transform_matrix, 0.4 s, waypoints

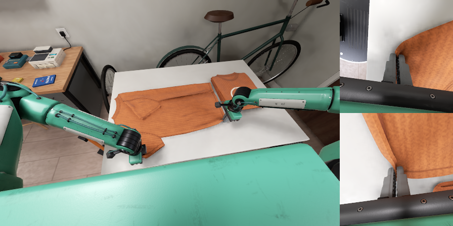R 446 -395 15, 0 1 -100, 100 0 0, 4. L 307 113 15, 0 1 -100, 100 1 0, 4. Base. Head -9 56. Camera 123 -12 649, 55 -8 -83, -15 -99 0
right matrix: -0.003 1.000 -0.002 0.446 1.000 0.003 0.010 -0.395 0.010 -0.002 -1.000 0.015; gripper: 0.004
left matrix: -0.014 1.000 0.003 0.307 1.000 0.014 0.014 0.113 0.014 0.003 -1.000 0.015; gripper: 0.004
base: 0.000 0.000 0.000
head: -0.151 0.978

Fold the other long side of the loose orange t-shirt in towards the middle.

right matrix: 0.000 1.000 -0.004 0.448 1.000 0.000 0.009 -0.396 0.009 -0.004 -1.000 0.021; gripper: 0.003
left matrix: -0.015 1.000 0.004 0.312 1.000 0.015 0.017 0.113 0.017 0.004 -1.000 0.043; gripper: 0.006
